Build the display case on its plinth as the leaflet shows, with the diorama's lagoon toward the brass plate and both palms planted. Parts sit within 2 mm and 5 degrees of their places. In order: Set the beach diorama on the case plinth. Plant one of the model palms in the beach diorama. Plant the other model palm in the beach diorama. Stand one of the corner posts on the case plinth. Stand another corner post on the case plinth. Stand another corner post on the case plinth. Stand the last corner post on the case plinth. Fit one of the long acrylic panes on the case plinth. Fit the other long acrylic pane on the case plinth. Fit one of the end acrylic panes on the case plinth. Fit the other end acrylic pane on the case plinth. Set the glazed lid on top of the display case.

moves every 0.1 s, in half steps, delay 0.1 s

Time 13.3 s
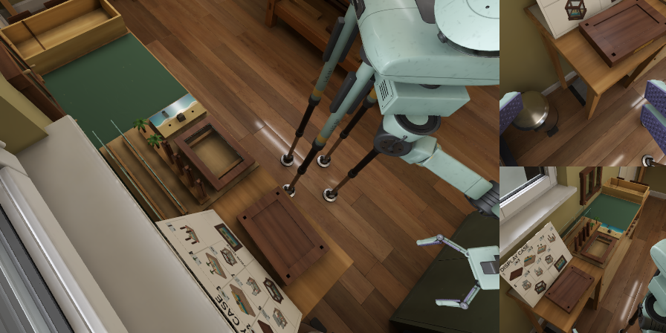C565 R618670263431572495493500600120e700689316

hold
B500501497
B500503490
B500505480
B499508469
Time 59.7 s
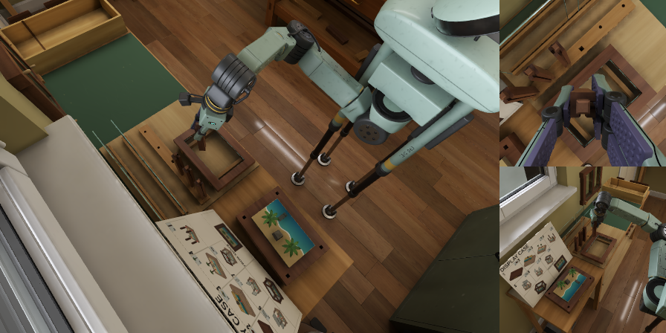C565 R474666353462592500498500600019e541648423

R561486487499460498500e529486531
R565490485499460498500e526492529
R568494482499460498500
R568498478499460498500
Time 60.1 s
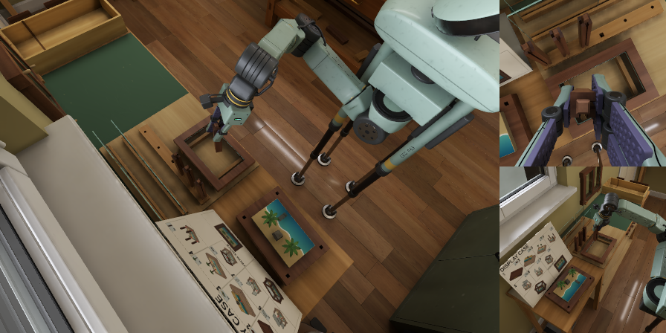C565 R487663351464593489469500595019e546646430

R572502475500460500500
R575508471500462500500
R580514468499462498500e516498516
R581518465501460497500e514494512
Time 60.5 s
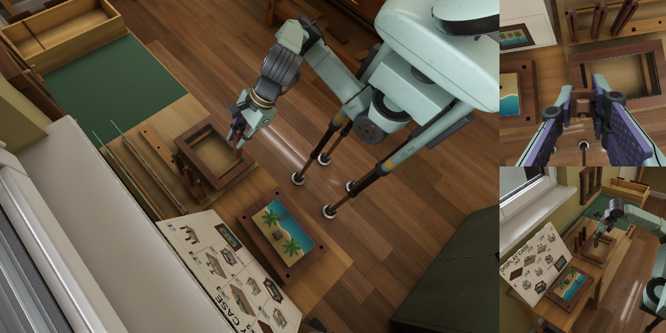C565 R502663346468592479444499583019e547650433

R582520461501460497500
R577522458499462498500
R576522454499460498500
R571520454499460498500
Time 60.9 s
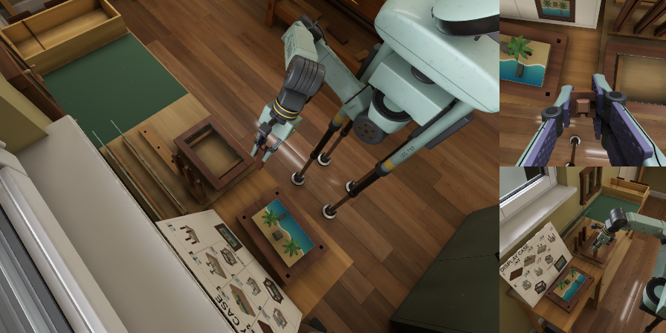C565 R519667338475593472423499564019e548651434

R568520451499460498500
R566522449499460498500
R561520449499460498500
R557520448499460498500
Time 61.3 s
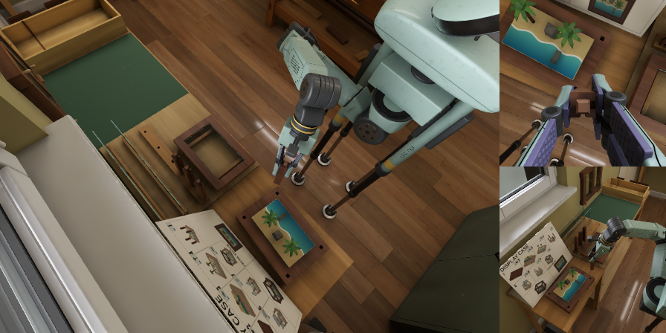C565 R534671327485593466408499539019e542655429

R554520447500462500500
R553520443500462500500
R551520443500462500500
R547520445497460499500
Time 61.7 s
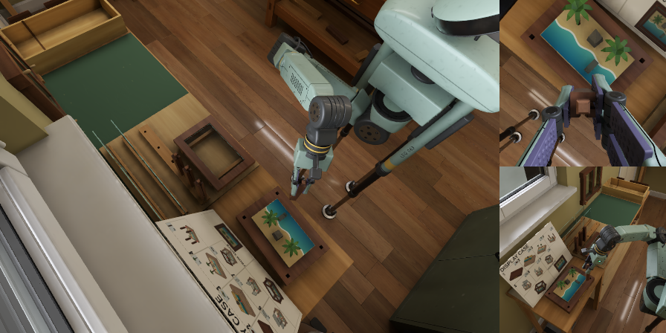C565 R546676316496593463401499511019e535657419

R547518443497460499500
R543518440500460500500
R542518440500462500500
R541520438500462500500
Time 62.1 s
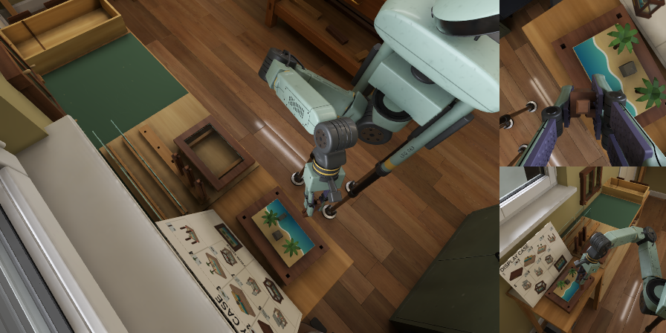C565 R554679305505593463401500485019e528659406

R540520441498462501500
R540518441498462501500
R536518442499464498500
R528514451499470498500
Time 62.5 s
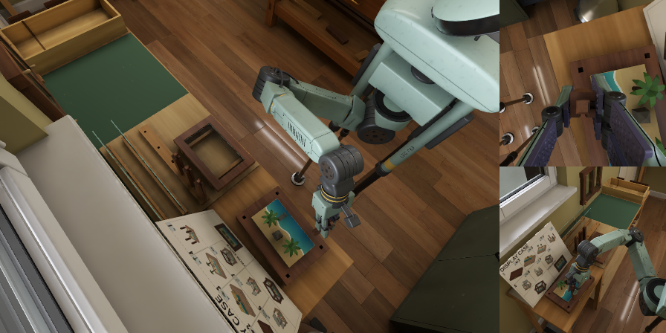C565 R564684291517593467411500455019e523661389

R520510466498478501500
R513506481498488501500
R506502492
R501500497500498500500
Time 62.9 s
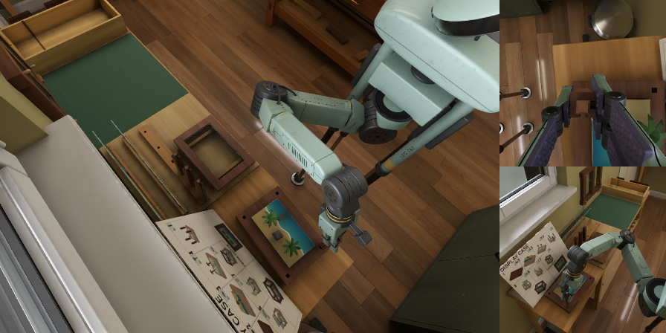C565 R569686283522593470420500440019e522662379

hold
hold
R500500500
R500504500
R498508501498498501500
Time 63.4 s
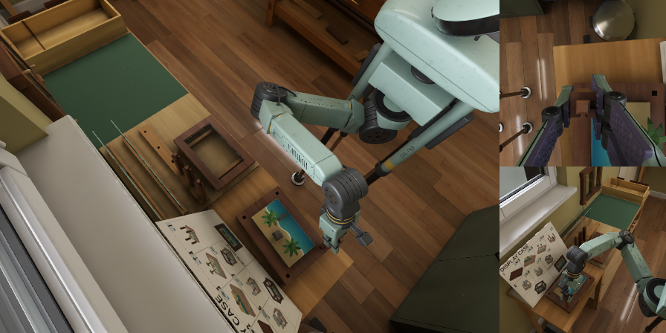C565 R569687282523593470420500439019e522662378

R498512501
R500512500
R500512500
R500512500
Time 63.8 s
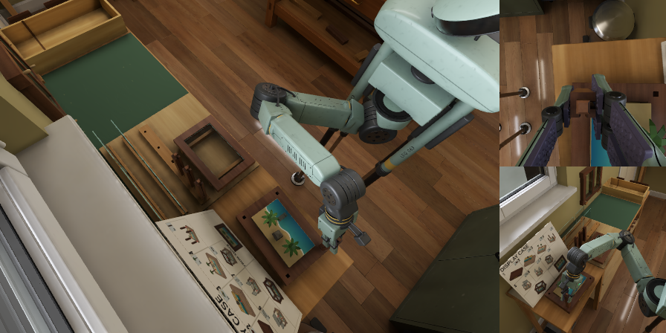C565 R569689282523592469421499439019e521664379

R500512500
R500510500
R500510500
hold
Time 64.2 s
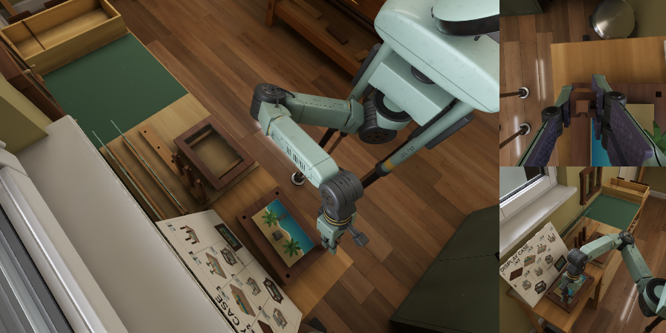C565 R569691282523593469421499439019e521665379

hold
hold
hold
R500502500501500502517
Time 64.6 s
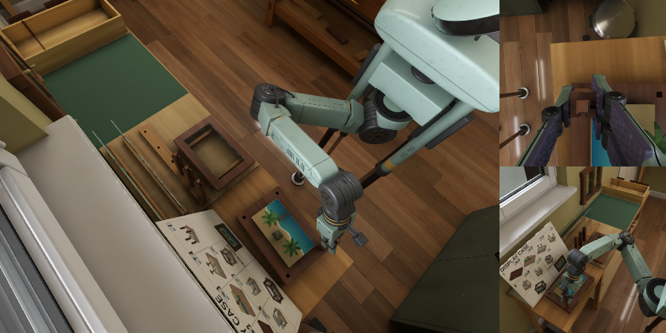C565 R569691282523592469421499439019e521666379

hold
hold
hold
hold
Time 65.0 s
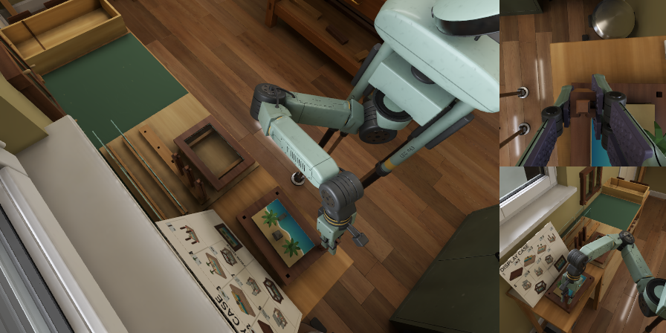C565 R569691282522593469421499439019e521665379

hold
hold
hold
hold
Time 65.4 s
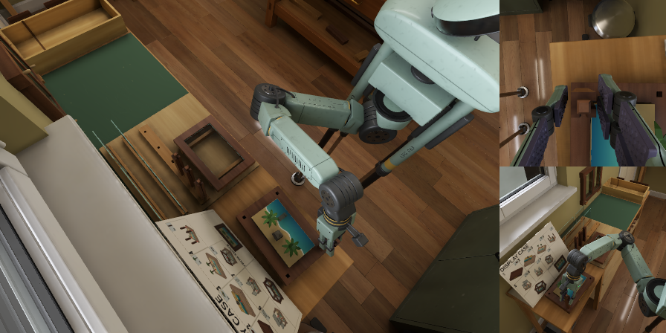C565 R569692282522593470421499439036e521665379

hold
R497490503
R491462511
R482438521
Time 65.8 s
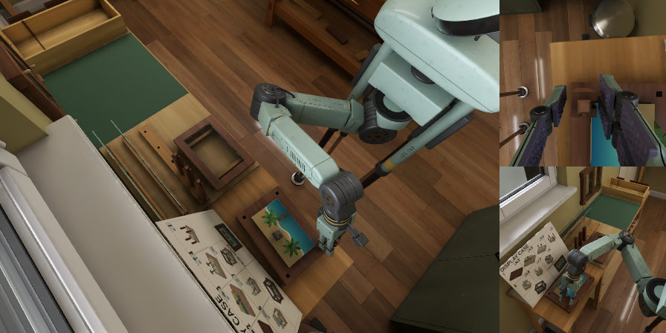C565 R569692282522593470421499439036e521665379

R473432526499504498500
R457442531499512498500
R431452541499524498500
R413462549497534497500
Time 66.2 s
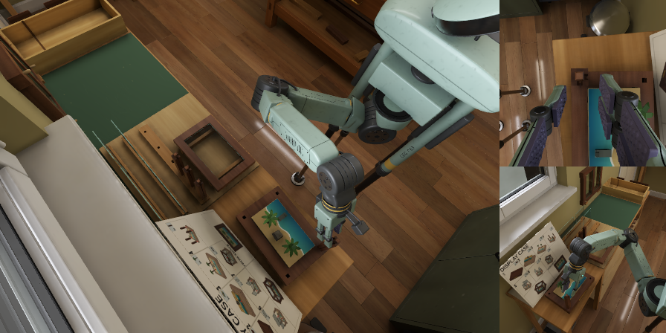C565 R563678288521592468419499442036e522660384

R402470553495538497500
R402474555496538499500
R403474557496540499500
R404474561495540497500
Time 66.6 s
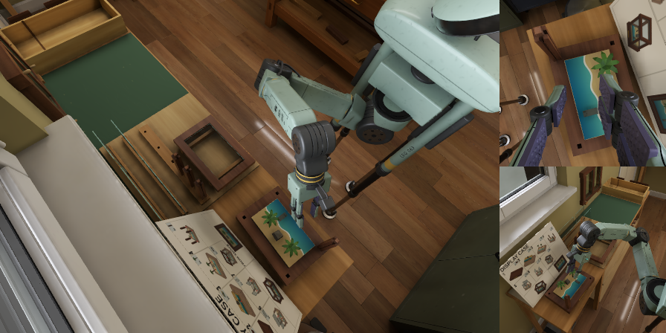C565 R543671299514591461406499465036e526660401

R403476565495540497500
R404476567496540499500e525506557
R407478568496538501500
R408482572494538502500
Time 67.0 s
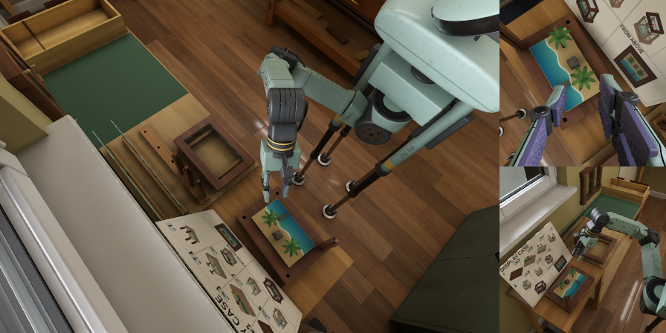C565 R523666312503589455400500493036e531661415

R408488574494540502500
R407494570494540502500
R402504561494540502500
R400514554492540502500
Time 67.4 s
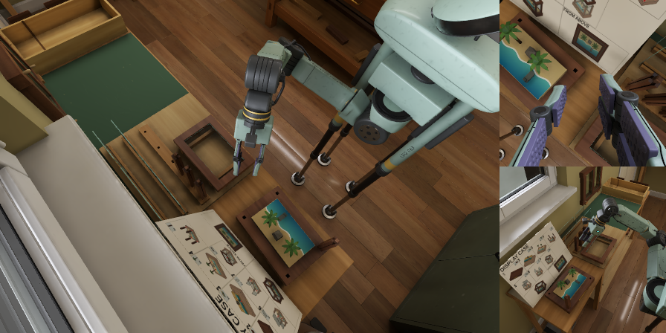C565 R504663328489587452402500521036e537663425

R397524546492540502500
R395530540493540504500
R392536535494540506500
R394540528494538506500
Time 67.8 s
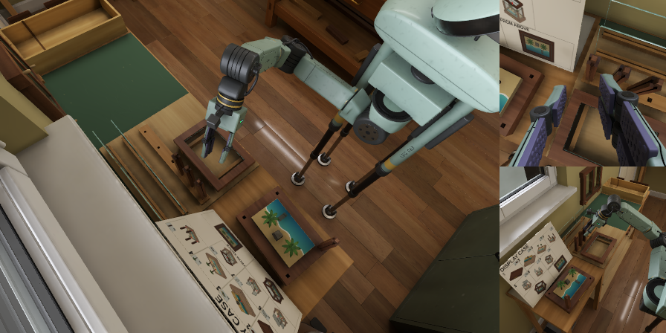C565 R482667338474584453412501548036e540666429

R396544523494538506500
R409542517494532506500
R432532512496524506500
R458520505497516505500
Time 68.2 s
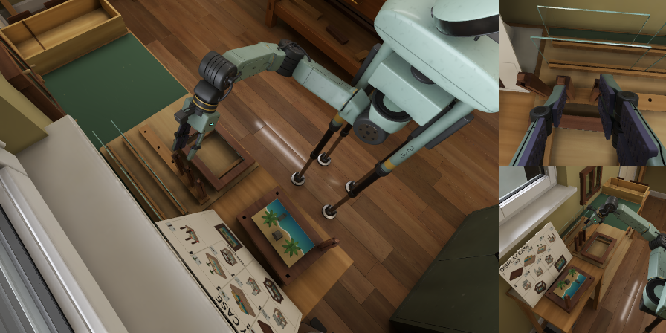C565 R461676344460581458428501569036e539669429

R481510500
hold
R499500498
hold
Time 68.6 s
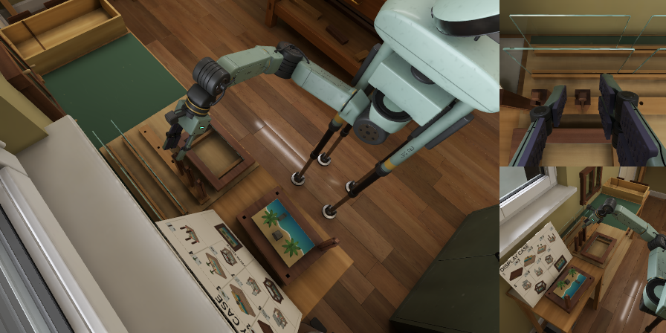C565 R455678345455580460433500574036e538670428

hold
R500500500
R499508498
R497530497
R494548496
R494558494
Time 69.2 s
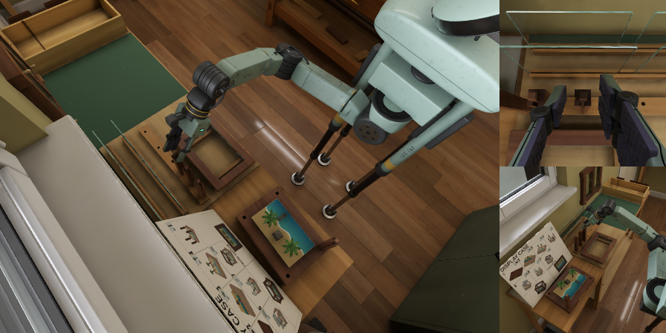C565 R455682344455580460433500574036e538672428

R494554496
R496546495
R497530497e499524498
hold
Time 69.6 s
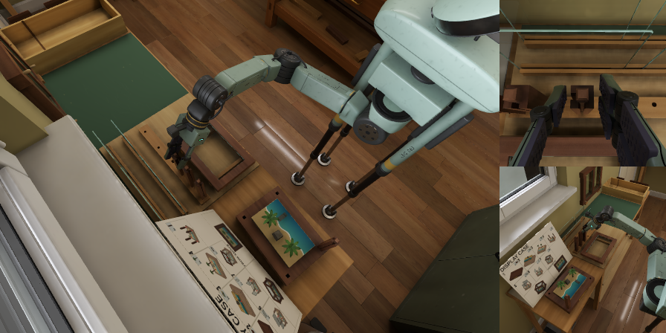C565 R454692343455580460433500574036e538678429

hold
R500500500
hold
R500500500500500500464
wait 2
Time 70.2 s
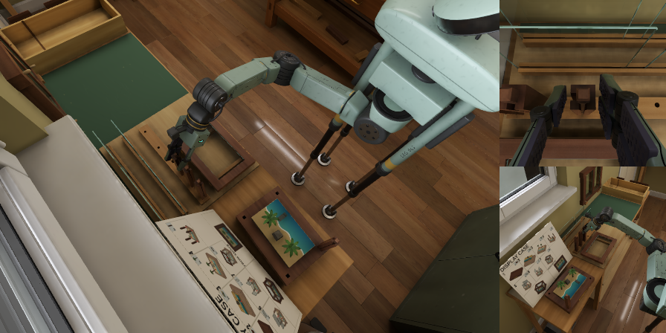C565 R453694343455580460433500574036e538680428

hold
hold
hold
hold
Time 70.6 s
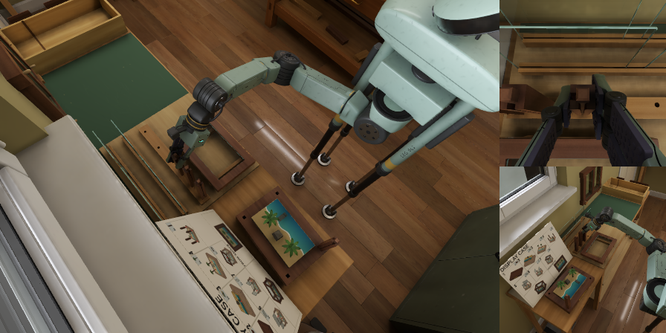C565 R454694343455580460433500574020e538680429

hold
R501492502
R503470501
R514448504500496500500
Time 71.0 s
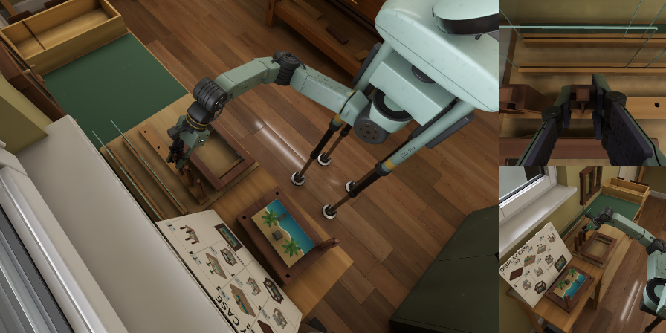C565 R454693343455580460433500574019e538680429

R537440511500490500500
R560440510500480500500
R575450492500472500500
R582460467501466497500
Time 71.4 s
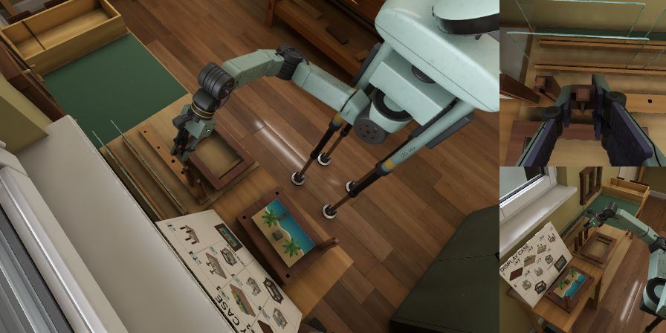C565 R461682345458580456428500569019e540675431

R580472442501462497500
R575482425499462498500
R574488411500460500500
R567490409500462500500
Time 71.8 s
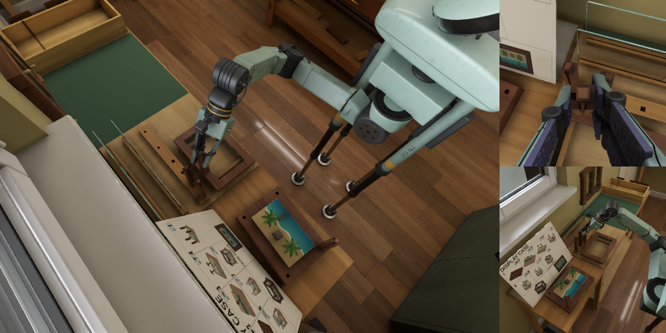C565 R477675334471580448413500549019e539673430

R564494406499462498500
R562498406497462499500
R562502406498462501500
R565504407500462500500
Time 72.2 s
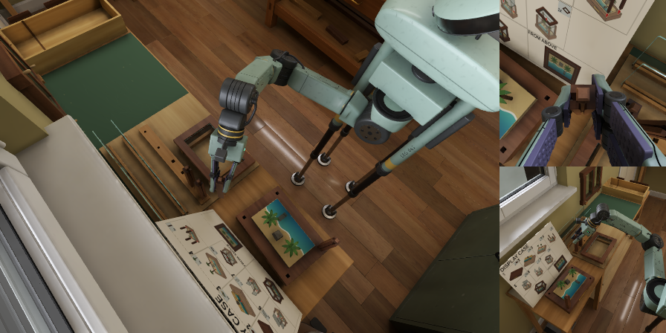C565 R491674315486580442403500523019e533672420

R566506407500462500500
R566508411500464500500e471512430
R572510411497462499500e475510428
R572514418499462498500e478506427
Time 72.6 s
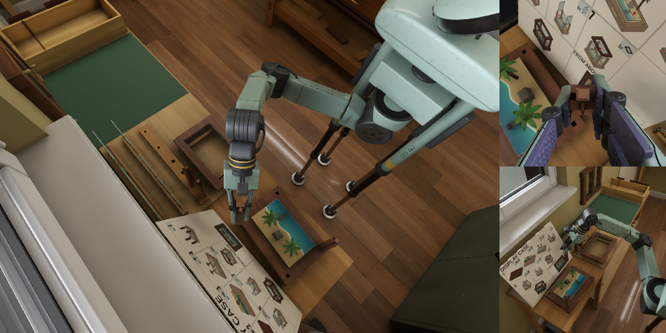C565 R505675295503580440400500495019e526673406

R573518420500462500500e480510426
R576518423498462501500
R583526425498462501500
R581530432500464500500
